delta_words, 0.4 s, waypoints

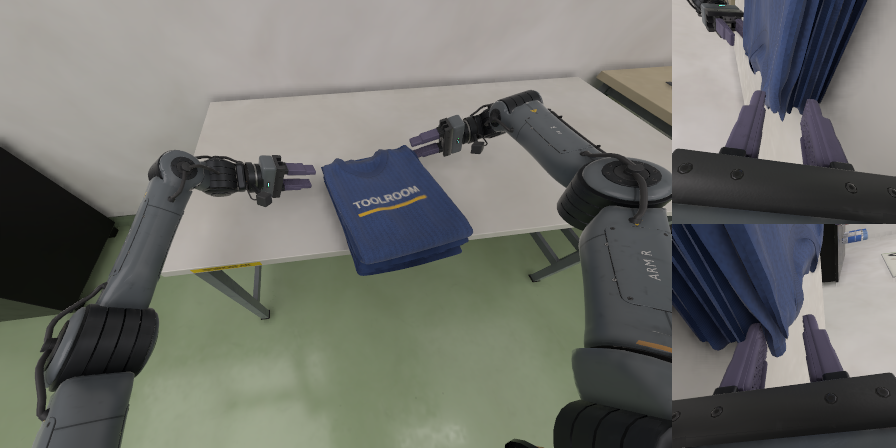R 231 429 539, -94 34 -8, -34 -94 -3, 37. L -74 427 421, 87 34 35, -32 94 -12, 36. Base. Head -23 57. Camera 1317, 0 84 54, 100 0 0

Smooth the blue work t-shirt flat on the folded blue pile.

R right 9 up 5 away 3 cw 3 L left 8 up 4 near 3 tipaway 0 B500500500
